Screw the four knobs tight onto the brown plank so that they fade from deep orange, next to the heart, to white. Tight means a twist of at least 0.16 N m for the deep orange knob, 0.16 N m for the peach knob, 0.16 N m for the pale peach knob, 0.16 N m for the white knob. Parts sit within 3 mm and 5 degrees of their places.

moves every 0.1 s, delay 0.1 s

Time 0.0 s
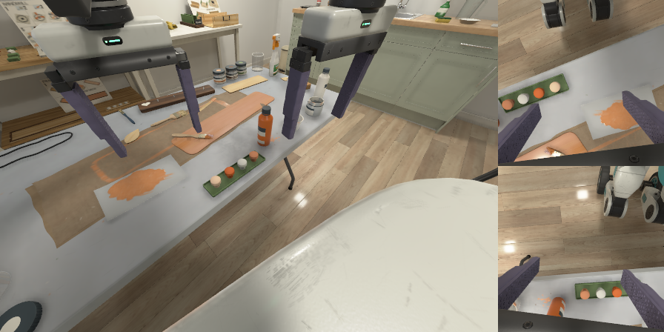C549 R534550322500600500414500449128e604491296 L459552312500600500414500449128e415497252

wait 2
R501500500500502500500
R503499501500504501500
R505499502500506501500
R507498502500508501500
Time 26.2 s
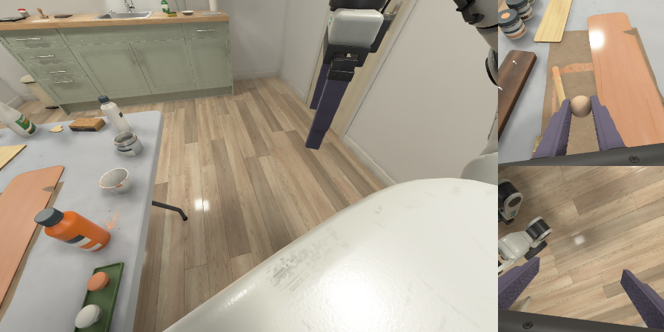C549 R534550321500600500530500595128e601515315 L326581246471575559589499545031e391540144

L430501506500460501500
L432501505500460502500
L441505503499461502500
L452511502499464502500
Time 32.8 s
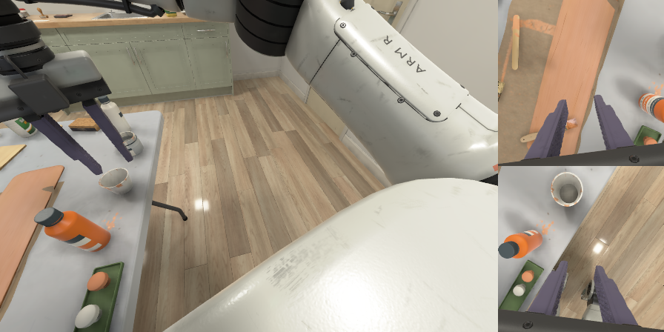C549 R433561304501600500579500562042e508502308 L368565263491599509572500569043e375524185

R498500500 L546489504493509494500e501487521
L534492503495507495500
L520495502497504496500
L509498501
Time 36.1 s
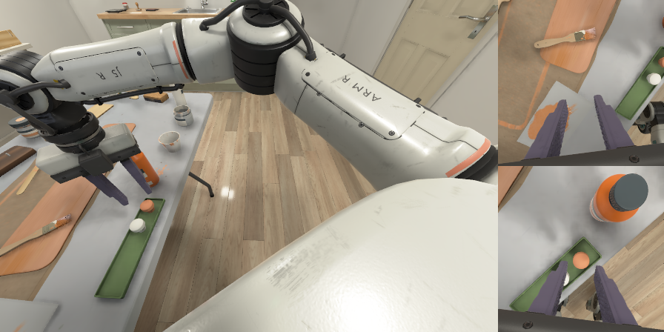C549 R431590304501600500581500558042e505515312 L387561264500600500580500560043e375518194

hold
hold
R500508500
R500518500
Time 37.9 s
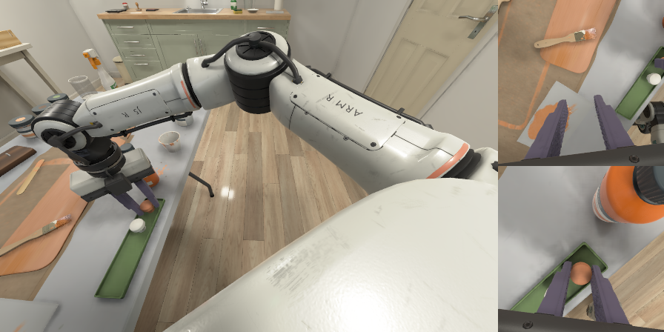C549 R431605304500600500581500558030e504523313 L387561264500600500580500560043e375518194

R500489500500498501500 L509505505
R501478501500495501500 L519511511
R508468505500489500500 L530517518500499500500
R516463510500481499500 L538522524500498500500
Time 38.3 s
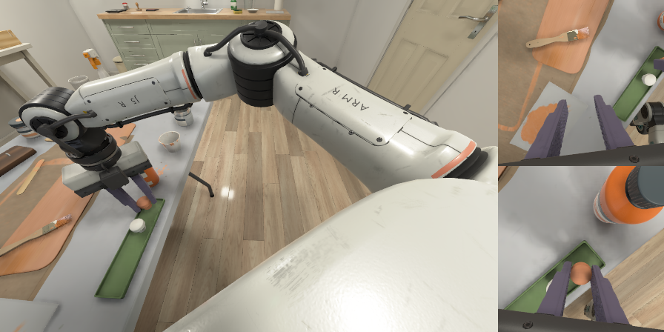C549 R432599304499600500578501563030e505520314 L393564268500600500580500560043e375518197

R526463516500472499500 L544525527500498500500
R535465522500465500500 L545525528
R539466524500462500500 L545525528500499500500e509499539
R540466524500462499500 L545526528501498499500e512500540
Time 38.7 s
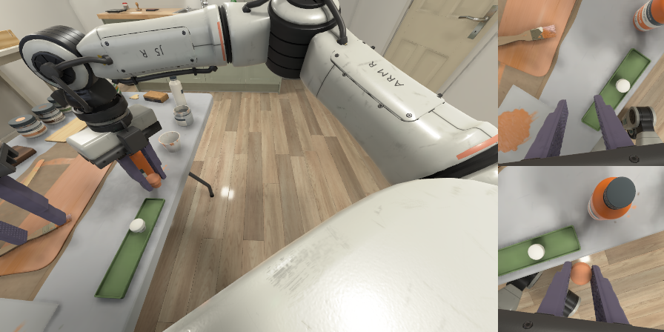C549 R444583312499600501543500590030e517513320 L412575279500600499578501562043e377518212

R540466524500462498500 L544525526501498499500e514502539
R540466524500462498500 L539524523
R540466524500462499500 L524523515501499500500
R538467524500463499500 L510522506
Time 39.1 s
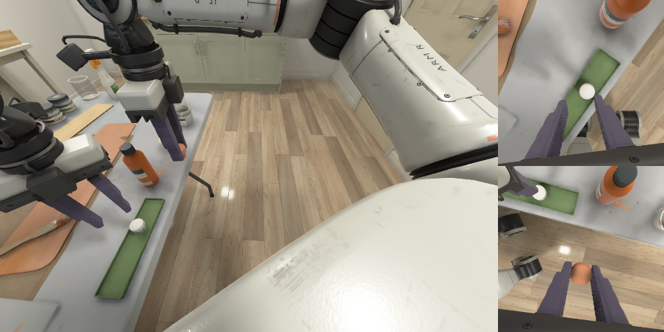C549 R461568322499600501486499599030e535508326 L429586290500600499577501564043e383519229

R534472520500466499500 L502513502
R527481517500471499500e522497502
R516497510500479499500e512501502 L499500500
R505511503500486499500e504505502
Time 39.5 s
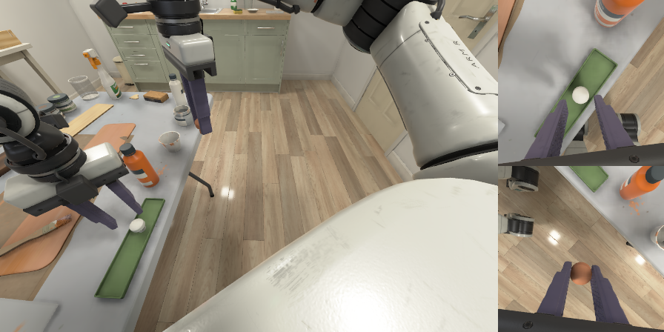C549 R475557331499600500442499582030e548507328 L431590291500600500577500564043e384522232

R500511500500493499500
hold
hold
R500500500500500500500
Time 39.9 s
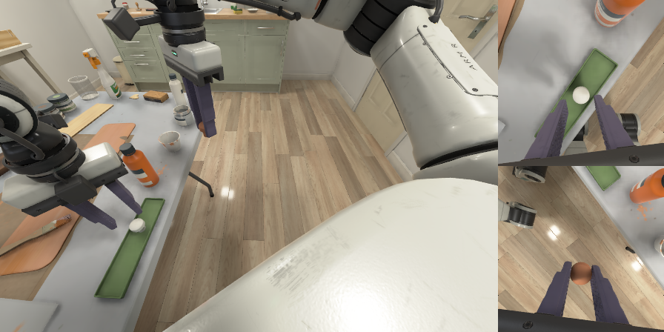C549 R475560331500600500435500576030e549508328 L430590291500600500577500564043e384522231

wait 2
L500509500
L500518500
L500525500
L500527501
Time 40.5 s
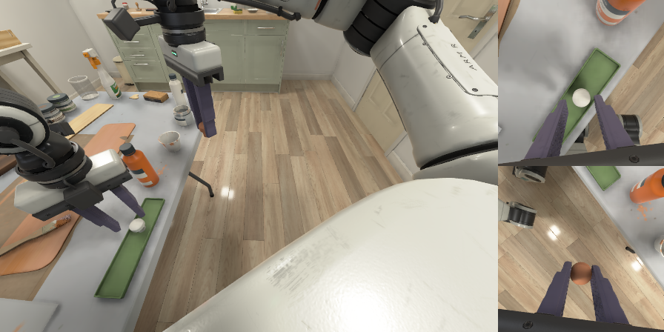C549 R475560331500600500435500576030e549508328 L430595291500600500577500564043e384523232

L500524500
L500519500
L500510500
L501503500
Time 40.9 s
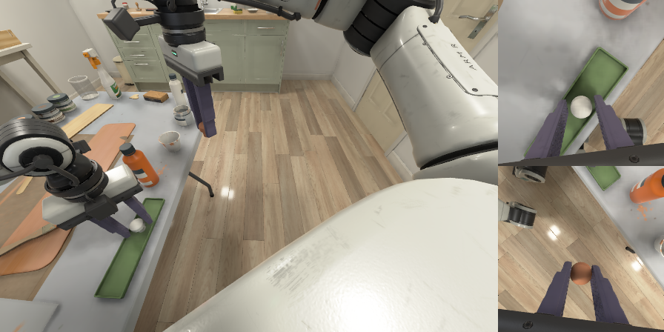C549 R475560331500600500435500576030e549508328 L430605291500600500577500564043e383528233

L500500500
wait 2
L500500500
L500500500500500500460
L500500500500500500460
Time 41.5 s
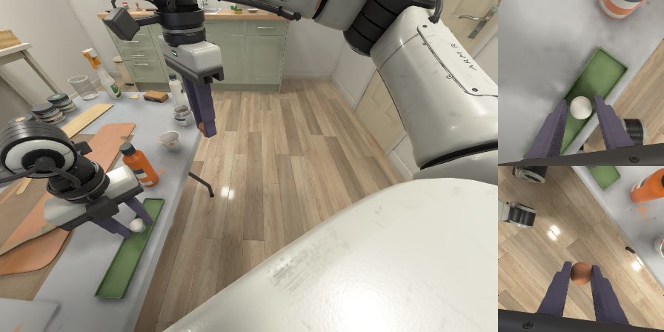C549 R475560331500600500435500576030e549508328 L430605291500600500577500564043e383529233

L500500500500500500460
L500500500500500500464
hold
hold
R497500499500496500500 L500494500500499500500
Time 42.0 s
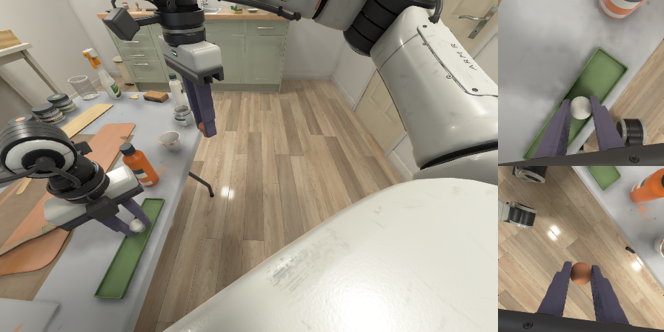C549 R475560331500600500435500576030e549508328 L430605291500600500577500564030e383529233

R492500496500488500500 L500484500500497500500
R485500491500479500500 L499472497500492500500
R478500486500469500500 L496462492499485500500
R472500483501461500500 L492457485499477500500e495475482
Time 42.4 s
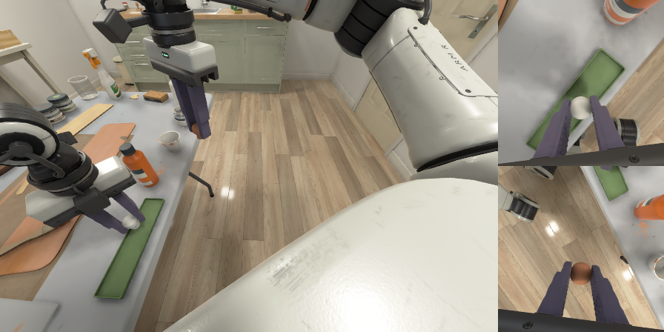C549 R471560328500600500419500559030e545508328 L430596290500600500570500571030e383526232

R467500481501455500500 L488456476500468500500
R465500480500451500500 L486456471500463500500
R464500479500450500500 L485456469499462499500
R465500480500450501500 L486458472498464499500
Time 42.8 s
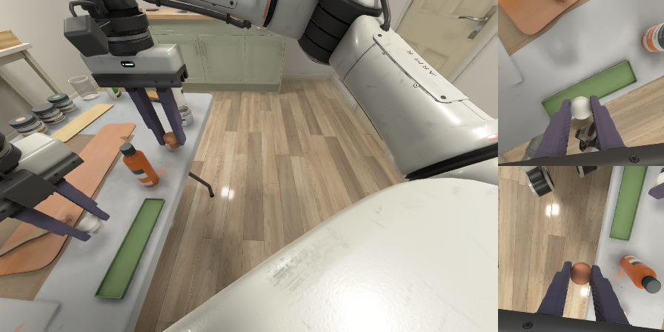C549 R456561320501600500400501493030e531510325 L425577279500600501529499596030e380516221

R465500479500450501500 L488464475499469500500
R467500481500453501500 L490472481499475500500
R471500483501458500500 L493480486499482500500
R477500487501467500500 L496488492499490500500
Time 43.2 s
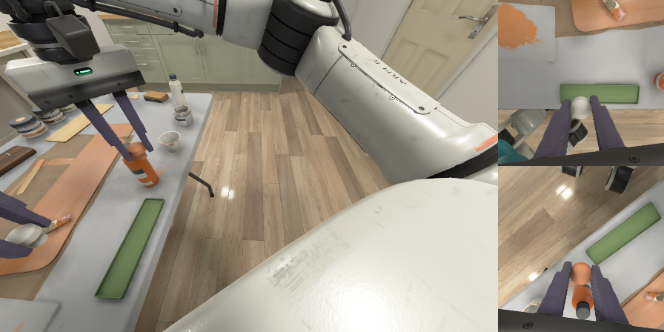C549 R442561311500600500430500429030e516512319 L420563270501600501486499599030e378511209

R484500490500477501500
R490500494500486501500
L500500500
R499500500500498500500
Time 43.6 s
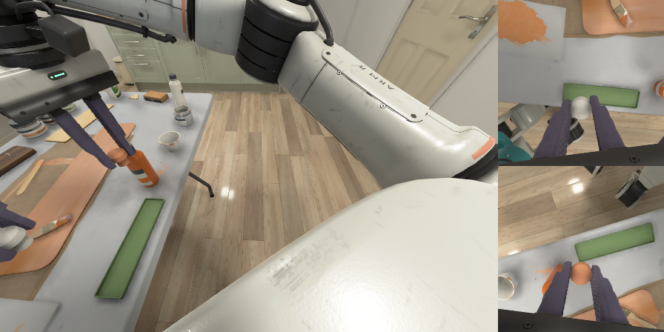C549 R435561307500600500455500411030e508512313 L419561268500600500480500598030e378509207

L500500500
L500500500500499500500
hold
hold
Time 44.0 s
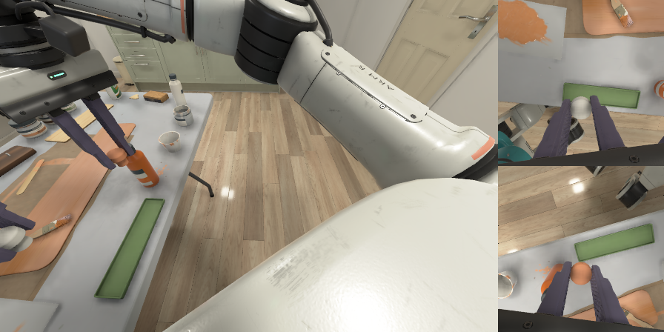C549 R435561307500600500456500410030e508512313 L419561268500600500479500598030e378509207

B500500497
B500500489
B500500477
L501500501 B500500465
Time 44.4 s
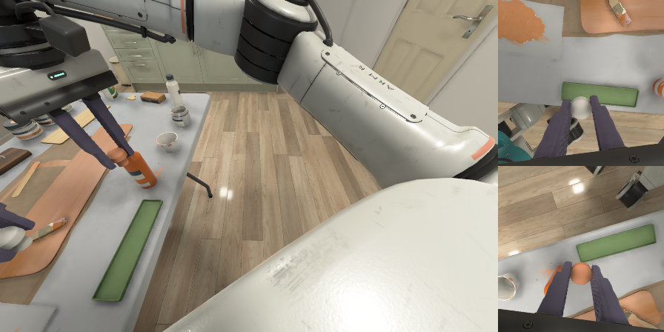C549 R435561307500600500456500410030e507512313 L419561268501600500479500598030e379509206

R501500501 B499500455
B499500445
R501500500500501500500 L500500501500501500500 B499500437
L500500501 B499500431
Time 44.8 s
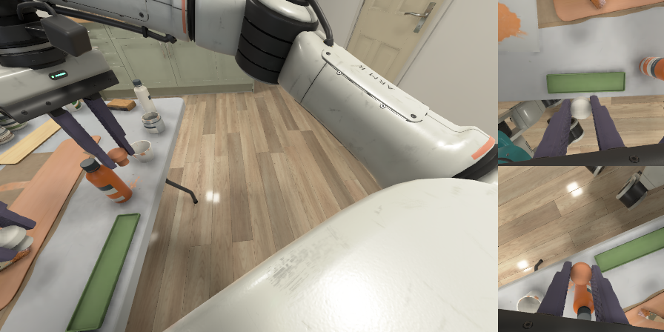C549 R435561308500600500455500411030e506512313 L419561268500600500480500598030e379509204

B499500426
R501499500 B499500424
B499500423
R500500500 B499500424
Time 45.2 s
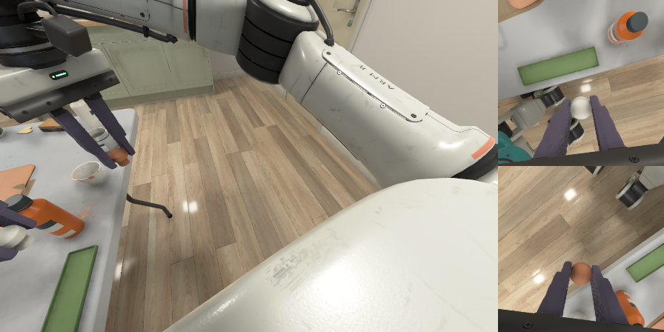C549 R436561308500600500455500411030e505512314 L419561268501600500480500598030e379509203

B499500427
B499500433
B499500440
B499500448
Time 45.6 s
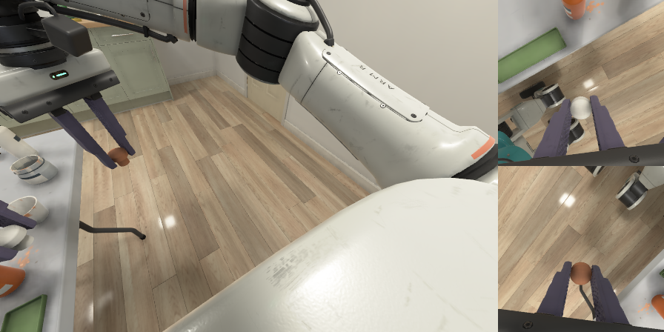C549 R436561308500600500455500411030e506512314 L419561268500600500480500598030e379509204

B499500458
B500500469
R499500499 L500500499 B500500481
B500500492
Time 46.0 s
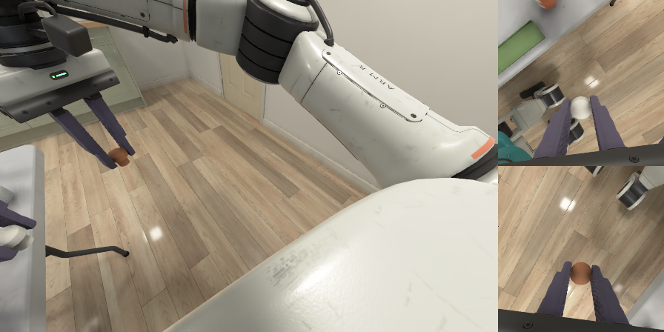C549 R435561308500600500455500411030e508512314 L419561268500600500480500598030e379509206

R499500499 L499500499
hold
hold
R500499500500499500500
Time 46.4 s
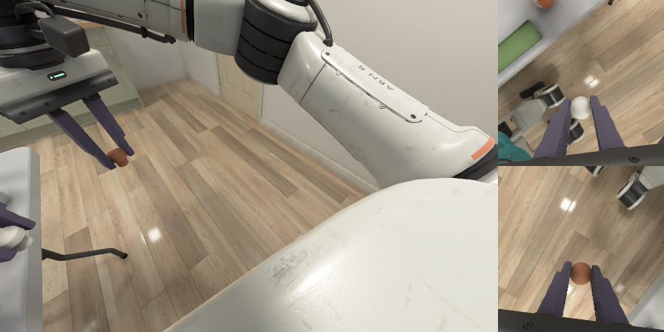C549 R435561307500600500455500411030e508512313 L419561268501600500480500598030e378510207

hold
R500500500500500500500
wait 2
B501500500
B506500500
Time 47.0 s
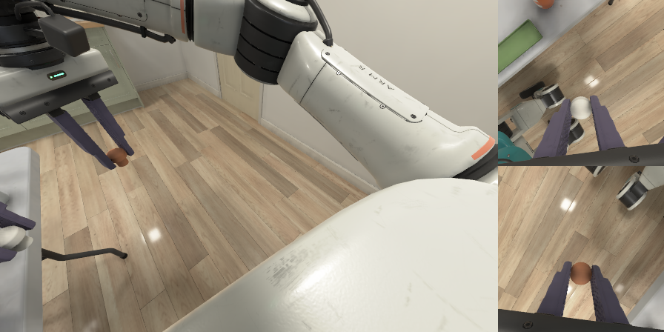C549 R435561307500600500455500411030e508512313 L419561268500600500480500598030e378510207

R500500500 B512500500
B519500500
B525500500
B531500500
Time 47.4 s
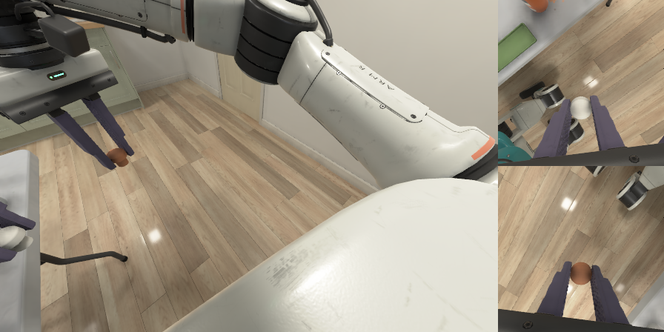C549 R435561307500600500455500411030e508512312 L419561268500600500480500598030e379510206

B537500500
B542500500
B547500499
B551500499
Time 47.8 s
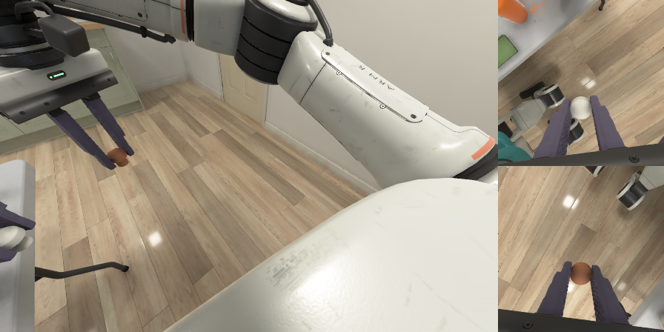C549 R435561307500600500455500411030e509512311 L419561268500600500480500598030e380510205

B556500500
B560500500
B563500500
B566500500
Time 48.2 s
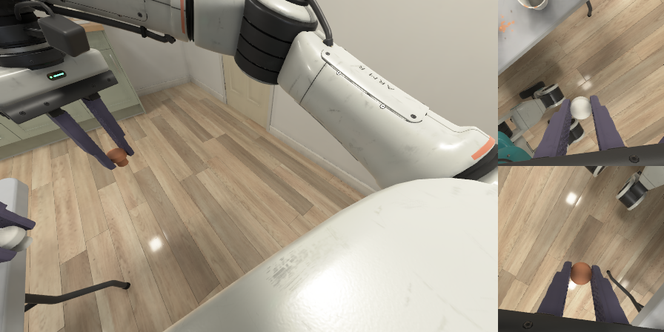C549 R435561307500600500455500411030e510512310 L419561268500600500480500598030e380510204

B569500500
B571500499
B572500499
B572500500
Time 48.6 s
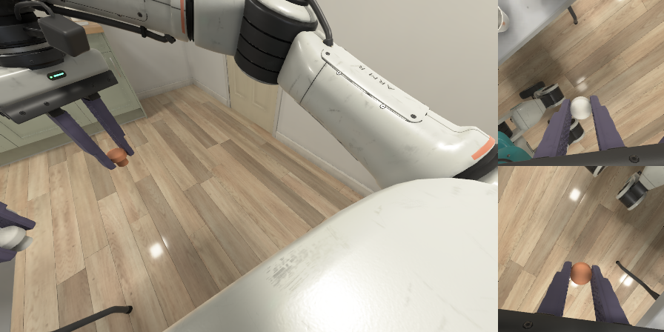C549 R435561307500600500455500411030e510512310 L419561268500600500480500598030e380510203

B572500500
B572500499
B572500499
B570500500
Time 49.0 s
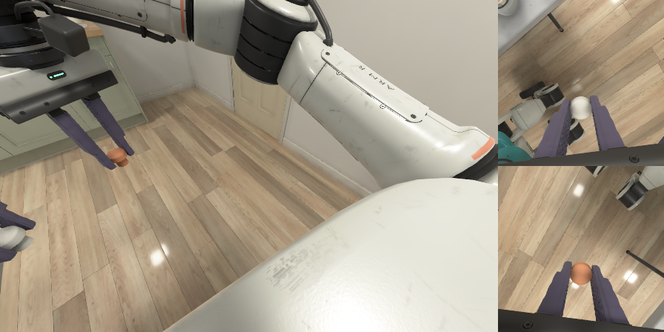C549 R435561307500600500455500411030e510512310 L419561268500600500480500598030e380510203

B568500500
B565500500
B562500500
B558500500
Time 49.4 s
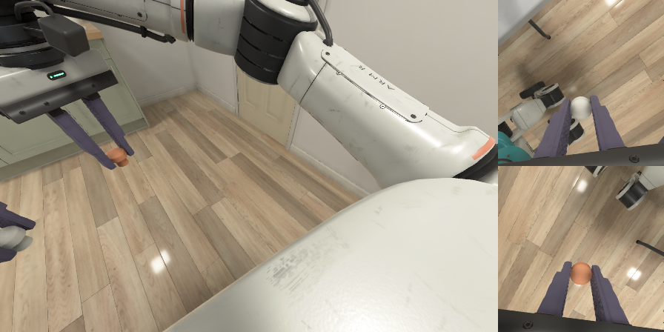C549 R435561307500600500455500411030e510512310 L419561268501600500480500598030e380510204

B555500499
B550500499
B545500500
B540500500
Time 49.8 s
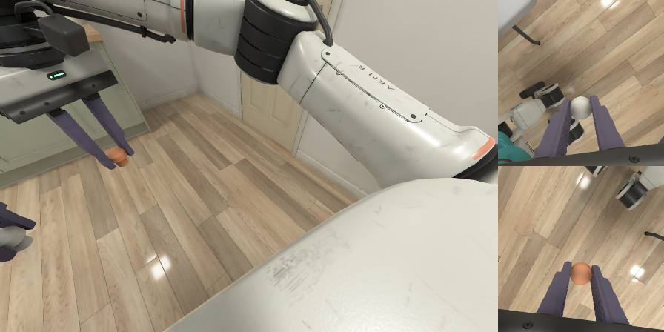C549 R435561307500600500455500411030e509512311 L419561268501600500480500598030e380509204

B535500500
B529500500
B522500500
B516500500
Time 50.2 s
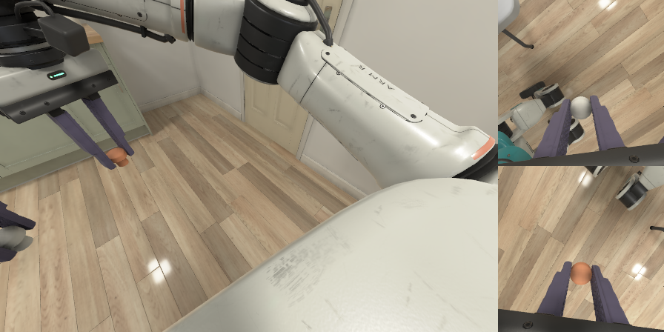C549 R435561307500600500455500411030e509512312 L419561268501600500480500598030e379510206

B510500500
B505500500
B503500501
B506500504
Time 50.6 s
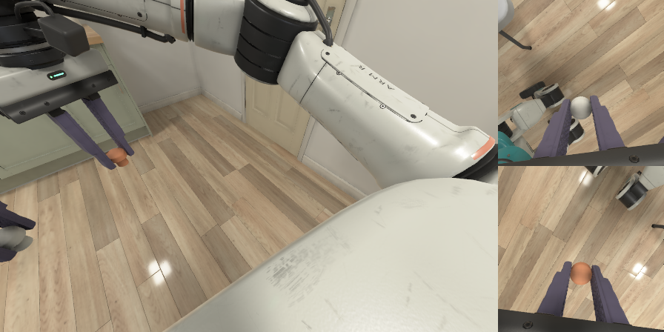C549 R435561307500600500455500411030e508512313 L419561268501600500480500598030e378510207

B511500508
B515500511
B520500514
B524500517
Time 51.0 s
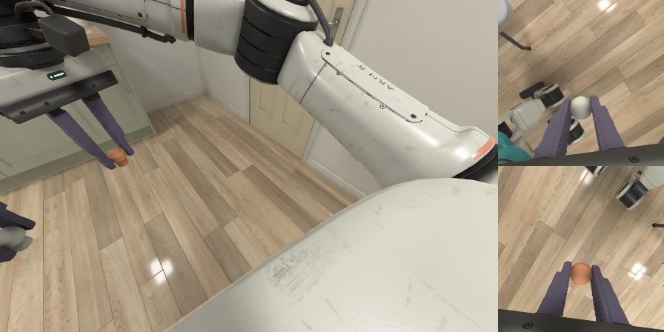C549 R435561307500600500455500411030e509512312 L419561268500600500480500598030e379510207

B529500521
R499500500 B532501523
B536501526
B540501529
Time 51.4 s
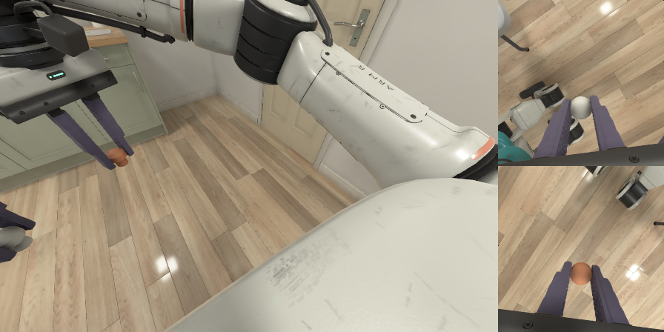C549 R435561307500600500455500411030e510512311 L419561268500600500480500598030e379510206

B544501532
B547502534
L499500499 B551502536
B554502539
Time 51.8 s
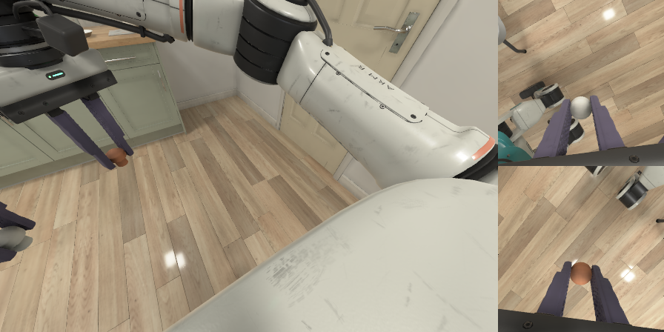C549 R435560307500600500455500411030e510512311 L419561268500600500480500598030e380510206

B557502541
B559502543
B562503545
B565503547
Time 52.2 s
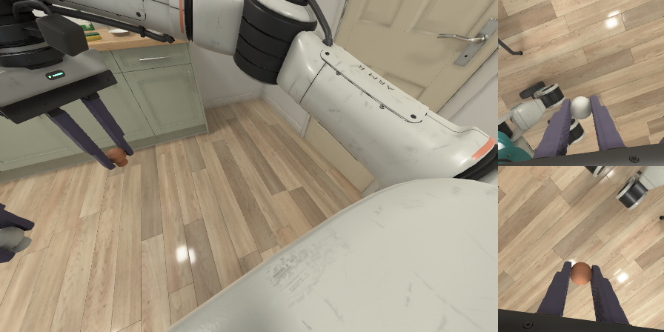C549 R435560307500600500455500411030e511512310 L419561268500600500480500598030e380510206

B567503548
B568503550
B570503551
R499500499 B572503552
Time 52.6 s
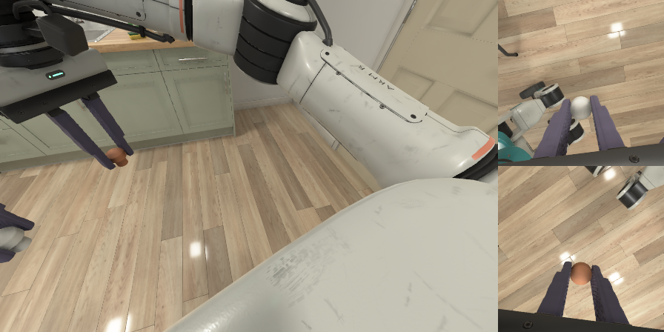C549 R435560307500600500455500411030e511512310 L419561268500600500480500598030e380510206

B573504552
B574504553
B574504554
B575503554
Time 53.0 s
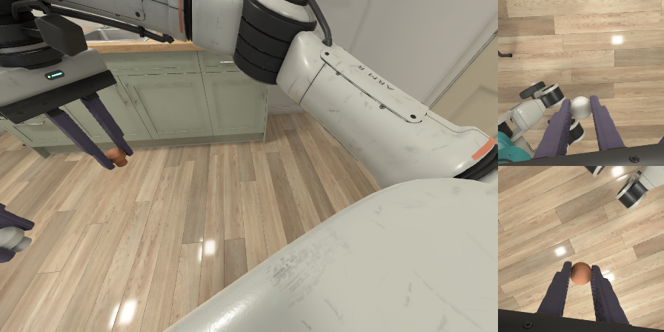C549 R435560307500600500455500411030e512512309 L419561268501600500480500598030e380510206

B575503554
B575504554
B574504554
B573504553
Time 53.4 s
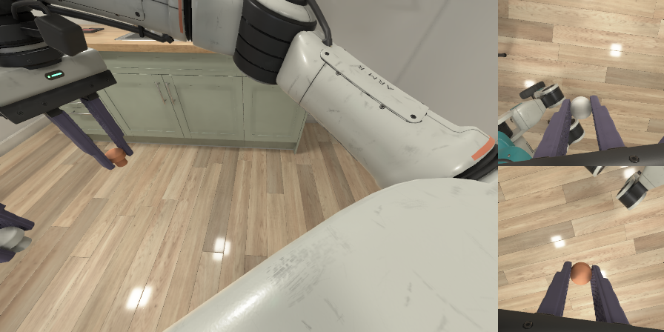C549 R435560307500600500455500411030e511512309 L419561268500600500480500598030e380510206

B572504553
B572503552
B570503551
B568503549
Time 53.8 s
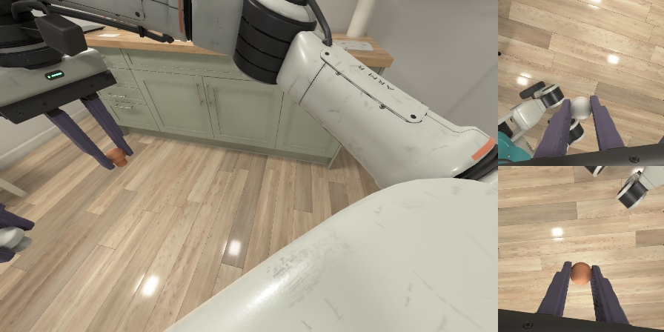C549 R435561307500600500455500411030e511512309 L419561268501600500480500598030e380510206

B566503548
B564503546
B562502544
B559502543
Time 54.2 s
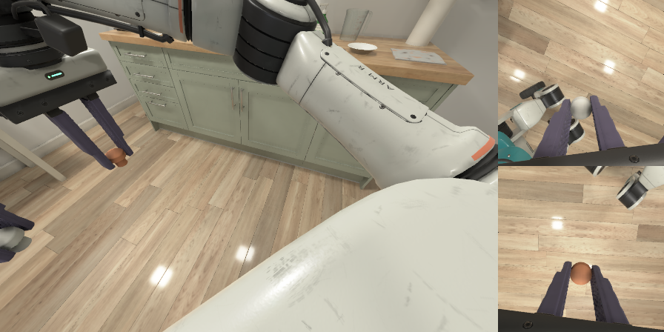C549 R435561307500600500455500411030e511512310 L419561268501600500480500598030e380510206

B556502541
B553502538
B550502536
B547501534
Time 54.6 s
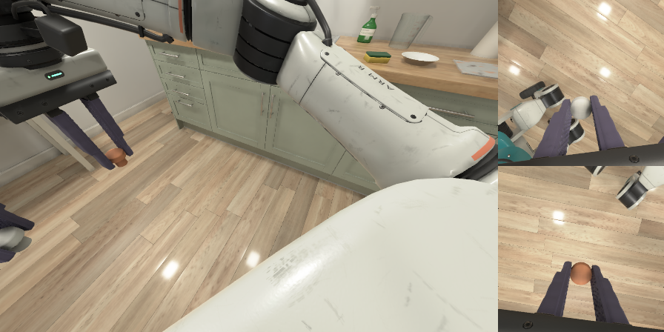C549 R435561307500600500455500411030e510512310 L419561268501600500480500598030e380510206

B543501531
R501500500 B539501528
B535501525
B531501523
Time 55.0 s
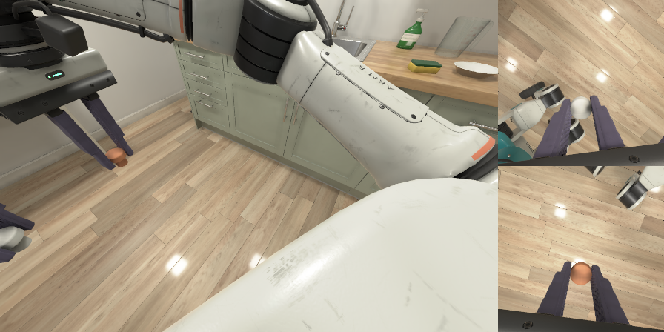C549 R435561307500600500455500411030e510512311 L419561268501600500480500598030e379510206

L501500500 B527500520
B523500517
L501500501 B518500513
B514500510
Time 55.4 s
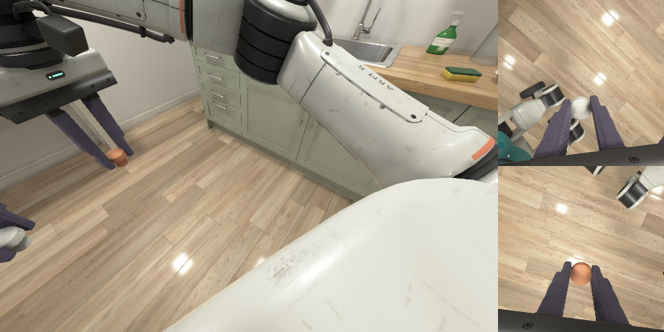C549 R435561307500600500455500411030e509512312 L419561268501600500480500598030e379510206

B510500507
B506500504
hold
hold
